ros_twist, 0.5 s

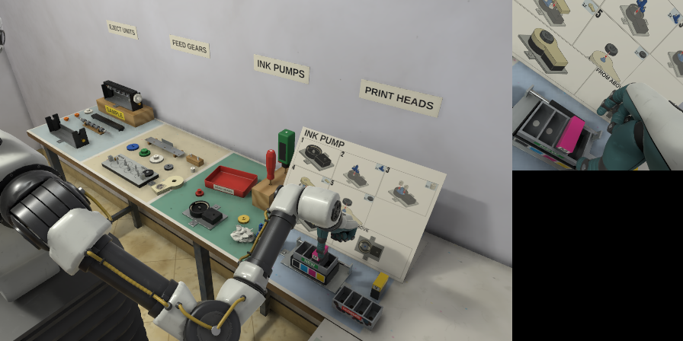R 504 -471 109, -2 1 -100, 100 1 -2, 43, tips 15 7 124, 15 86 125, 6 44 74, -10 39 65, -21 39 59. Base. Camera -151 -775 803, 64 53 -55, 63 -78 -2

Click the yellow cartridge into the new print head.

twist: {linear: {x: 0.041, y: -0.215, z: -0.016}, angular: {x: -0.02, y: -0.02, z: -0.06}}
gripper: {position: 0.043}
thumb: {thumb_x: 0.000, thumb_y: 0.000, thumb_z: 0.000}
index: {index_x: 0.000, index_y: 0.000, index_z: 0.000}
middle: {middle_x: 0.000, middle_y: 0.000, middle_z: 0.000}
ring: {ring_x: 0.000, ring_y: 0.000, ring_z: 0.000}
little: {little_x: 0.000, little_y: 0.000, little_z: 0.000}
cmd_vel: {linear: {x: 0.000, y: 0.000}, angular: {z: 0.000}}
